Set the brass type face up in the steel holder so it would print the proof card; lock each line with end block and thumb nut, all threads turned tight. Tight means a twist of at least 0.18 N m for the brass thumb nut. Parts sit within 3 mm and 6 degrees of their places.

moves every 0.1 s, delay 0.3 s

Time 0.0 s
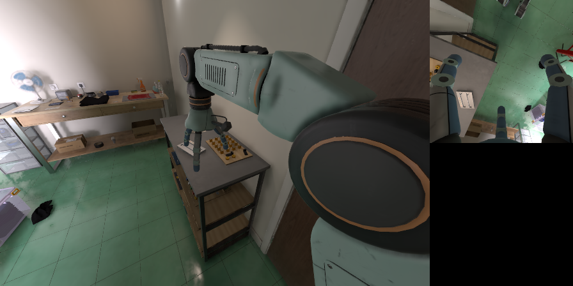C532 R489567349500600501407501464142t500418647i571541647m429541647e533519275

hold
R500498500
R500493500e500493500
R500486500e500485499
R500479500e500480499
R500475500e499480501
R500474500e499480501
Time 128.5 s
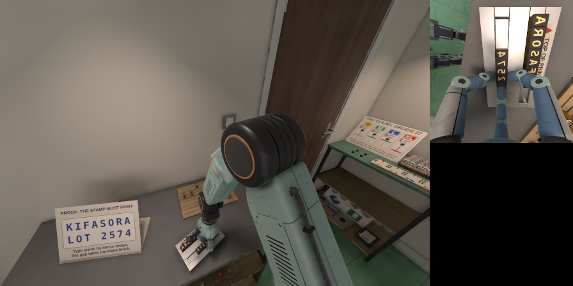C532 R491669328494600493478506597027t500478647i519511646m481511646e518530298

R499492541503468501500
R499496549504462501500
R499499553504458501500
R500500555504456500500
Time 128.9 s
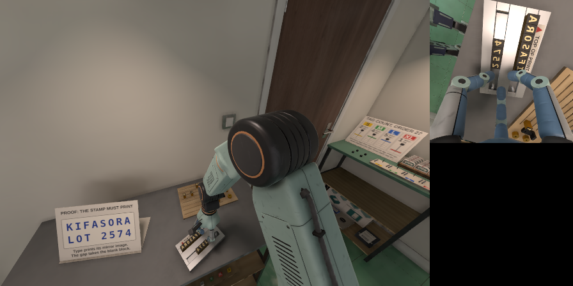C532 R491664338494600494454503589028t500478647i519510646m481511646e520531300

R500501556504455500500
R500502555504456500500
R500504554504457500500
R499506548503461500500
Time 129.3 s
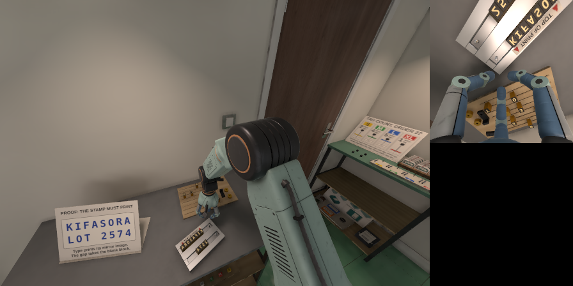C532 R491663361497600496411499545028t500478647i519510646m481511646e519539310

R499507543503465499500
R500507532502474499500
R500506520502483500500
R500504511501491500500
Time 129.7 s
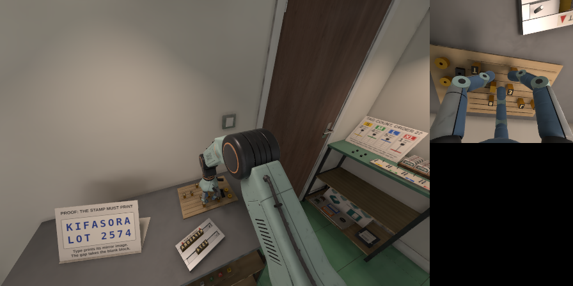C532 R491665383499600498401499485028t500478647i519510646m481511646e517551320

R500501504501497500500
hold
hold
hold
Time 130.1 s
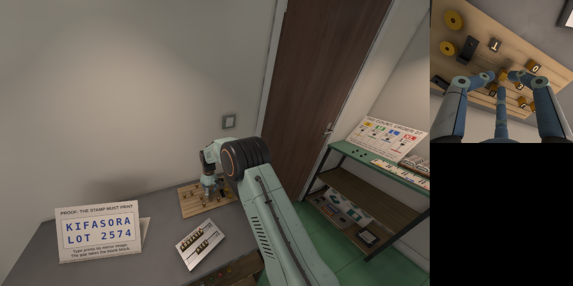C532 R491667391500600500407500464028t500478647i519510646m481511646e517556324

hold
R500503499500499500500
R501505498500498500500
R501508499
R500510500
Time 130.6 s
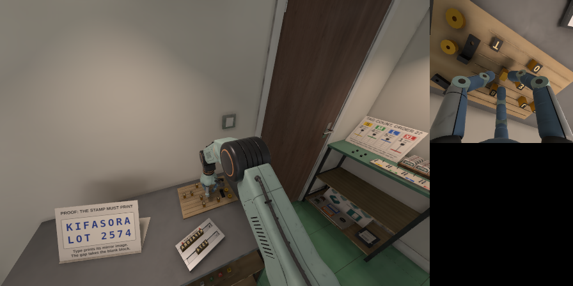C532 R491668391500600500407500463028t500478647i519510646m481511646e517556323

R500509500
R500506500
hold
hold
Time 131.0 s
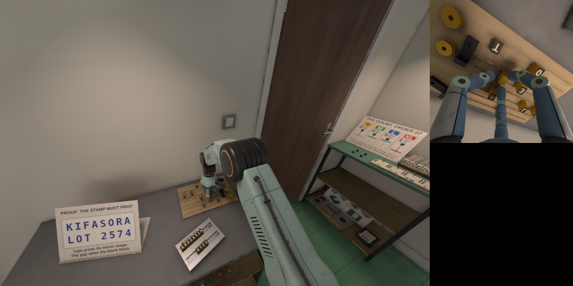C532 R491671390500600500408500462028t500478647i519510646m481511646e517557324

hold
Rt500505500i496498500m504498500
hold
Rt500505500i496498500m504498500
Rt500505500i500501500m500501500
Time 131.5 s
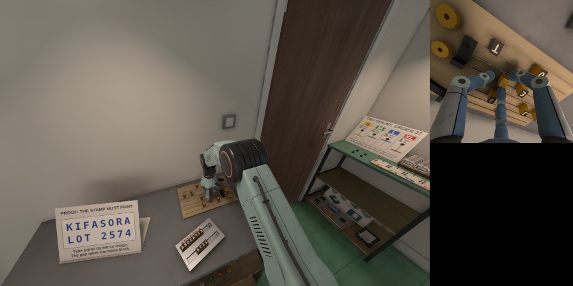C532 R491672390500600500407500462026t500479647i518510646m482510646e516558325

Rt500505500i500501500m500501500
R500501500t500505500
Rt500505500
Rt500505500
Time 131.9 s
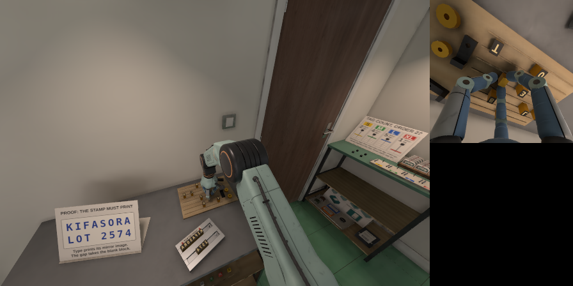C532 R491672390500600500407500462020t500485647i517509647m483510647e516558325

Rt500505500
Rt500505500
Rt500503497i494496497m506496497
Rt500506495i488493494m512493494
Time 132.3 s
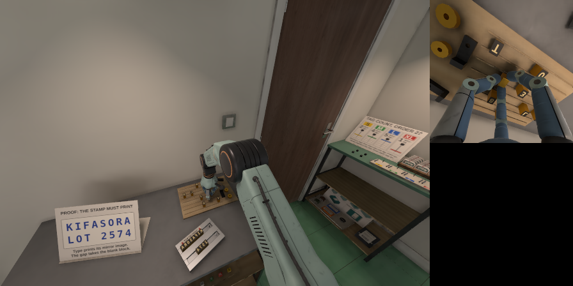C532 R491672390500600500407500462016t500491647i517510647m483510647e516558325

Rt500508494i485491492m515491492
Ri486494493m514493493
R500497500t500507496
R500491500
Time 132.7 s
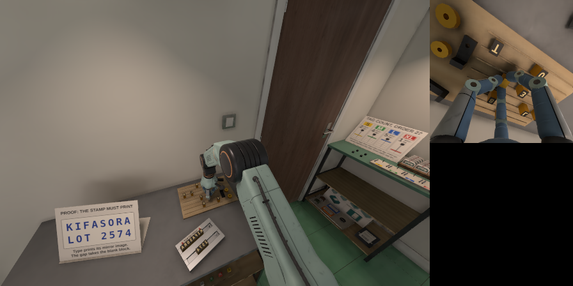C532 R491672390500600500407500462011t500494645i516508646m484508646e516558325

R500485498500499500500m514494493
R501481494
R501482485499498500500
R501487475499496501500
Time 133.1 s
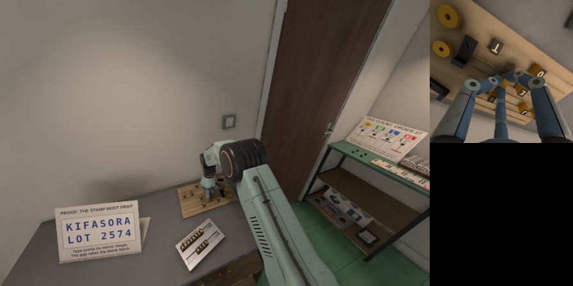C532 R491669390500600500408500462011t500494645i516508646m485508646e517556323

R501493463499494501500
R502497452499492501500
R502499445499491501500
R503500444499491501500
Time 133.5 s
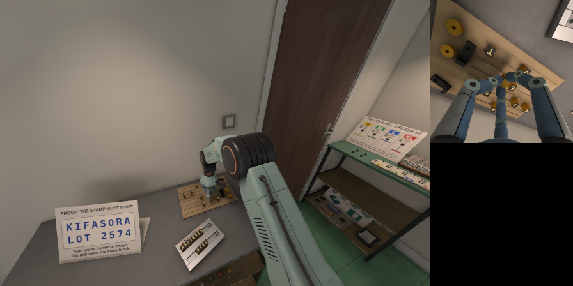C532 R492663380499600500410499457011t500494645i516508646m485508646e518546317

R503500444499491501500i485495493m514495493
R502501442499491501500
R502503446499491501500
R502504451499492501500
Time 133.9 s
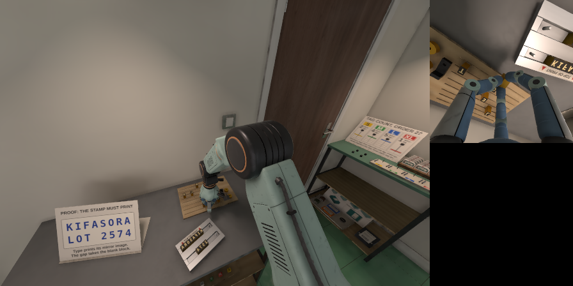C532 R492663359498600499416497446011t500494645i516508646m485508646e520535305

R502504460498493501500
R501503473499495501500
R501502485
R501501493499499500500
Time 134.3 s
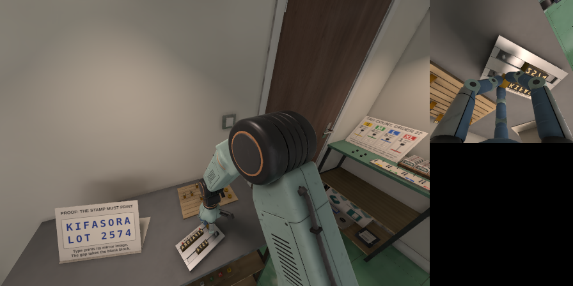C532 R493665335496600498424496435011t500494645i515508646m485508646e520528296

hold
R500500500t500506497i485496493m515495493
hold
hold
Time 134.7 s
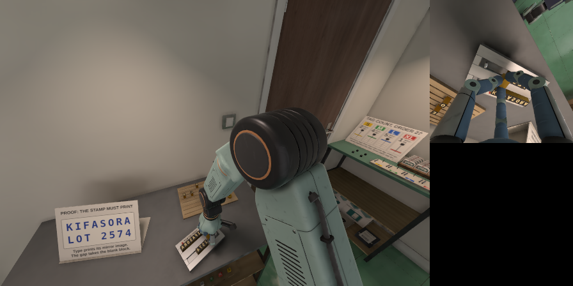C532 R493665330496600497426495433011t500494645i515508646m485508646e520527295

R500503500498500502500
R501506500497500503500
R501508501498500503500
R501508501
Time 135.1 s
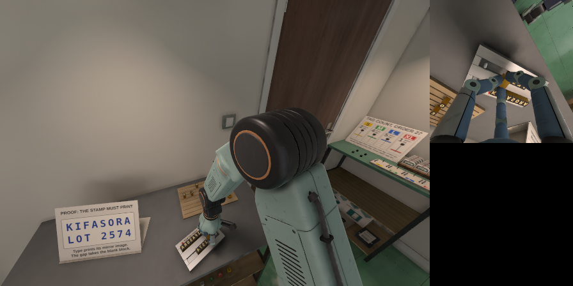C532 R493666330495600496426493433011t500494645i515508646m485508646e520528296

R500508500
R500507500
R500506500t500505497i484495492m516496492
R500505500
